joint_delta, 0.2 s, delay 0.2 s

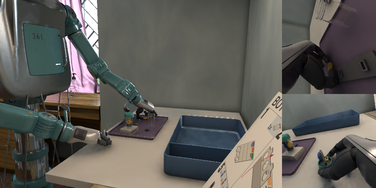R joints 10 28 -59 85 -58 -14 153, 385 -32 12, 17 81 -56, 98 -20 2, 21, tips 17 21 124, 15 69 125, 7 44 68. L joints 24 25 -47 79 -15 -85 58, 441 330 3, -21 47 -86, -91 -42 -1, 13, tips 17 -28 106, 17 -67 108, 6 -43 74. Torso joints 401. Base. Camera 754 -732 326, -30 94 -17, 95 30 0

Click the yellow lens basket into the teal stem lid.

R500500500500500500500485t499510499i501490498m500500497 L499502502511504491493495t500497500i500506500m500500501 B500500500
